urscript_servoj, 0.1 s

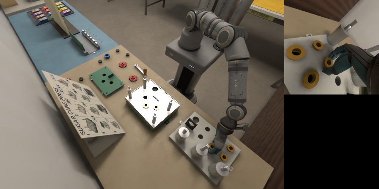R joints -62 72 -14 58 -28 27 69, 459 467 34, 0 0 -100, 97 26 0, 38, tips 13 12 105, 18 64 106, 4 63 105. Torso joints 576. Base. Camera 805 326 718, -38 -40 -83, -72 70 -1
servoj([-1.0891, 1.2525, -0.2471, 1.0117, -0.4931, 0.4659, 1.2023])
rq_move(134)
set_thumb([0.013, 0.012, 0.105])
set_index([0.018, 0.064, 0.106])
set_middle([0.004, 0.063, 0.105])
set_torso([0.576])
set_base([0.000, 0.000, 0.0000])

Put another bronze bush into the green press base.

servoj([-1.0896, 1.2564, -0.2478, 1.0089, -0.4931, 0.4648, 1.2039])
rq_move(161)
set_thumb([0.013, 0.016, 0.105])
set_index([0.018, 0.058, 0.106])
set_middle([0.004, 0.058, 0.105])
set_base([0.000, 0.000, -0.0001])
